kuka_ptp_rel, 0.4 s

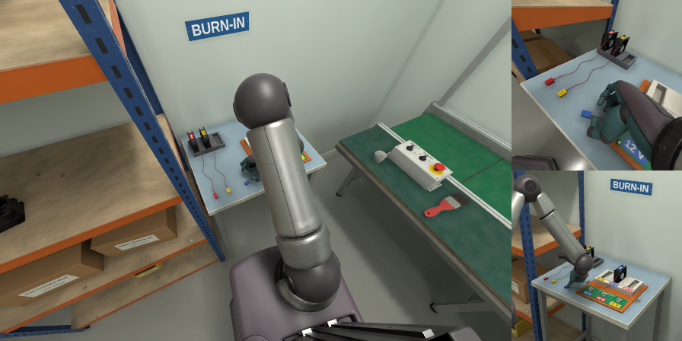R joints -10 45 -32 112 -93 -64 75, 474 39 24, -24 37 -90, 84 54 0, 14, tips 17 27 107, 17 67 108, 6 44 74, -10 40 66, -22 39 60. Torso joints 630. Base. Camera 13 135 707, 57 -15 -80, -26 -97 0

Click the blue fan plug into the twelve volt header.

PTP_REL {A1 2.55, A2 4.38, A3 2.16, A4 -3.69, A5 -2.98, A6 -5.70, A7 -0.26}
GRIP(14.2)
